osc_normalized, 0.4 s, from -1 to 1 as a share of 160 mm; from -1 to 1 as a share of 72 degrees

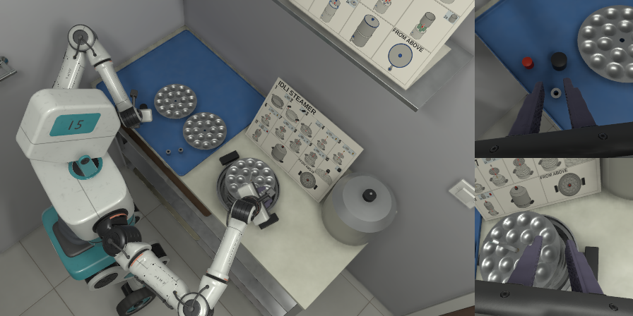R 536 -334 1016, 60 23 -77, -8 -94 -34, 38. L 350 264 908, 27 51 -82, 88 -47 0, 32. Base. Camera 55 -707 2394, 31 35 -88, 82 -57 6

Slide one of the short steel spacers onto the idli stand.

[0.000, 0.000, 0.000, 0.000, 0.000, 0.000, 0.41, 0.008, 0.003, -0.083, 0.000, 0.000, 0.000, 0.50, 0.000, 0.000, 0.000]
